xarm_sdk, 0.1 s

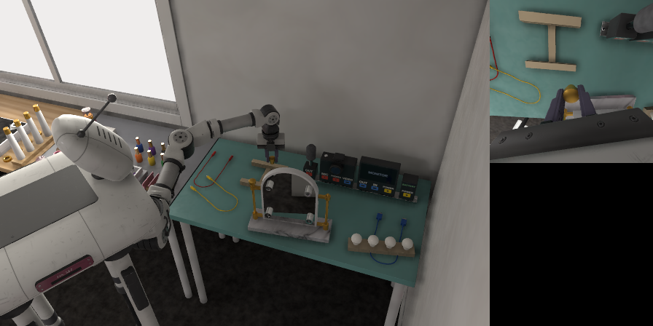R 860 159 194, 0 -2 -100, 76 -64 1, 25. Base. Camera 17 -985 1415, 40 64 -66, 81 -58 -8
arm.set_servo_cartesian([859.8, 158.7, 194.4, 179.5, 0.9, 49.9])
arm.set_gripper_position(193)
base.move(0.0, 0.0, 0.0)

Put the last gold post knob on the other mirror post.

arm.set_servo_cartesian([886.8, 103.8, 228.4, 177.9, -0.4, 59.9])
arm.set_gripper_position(135)
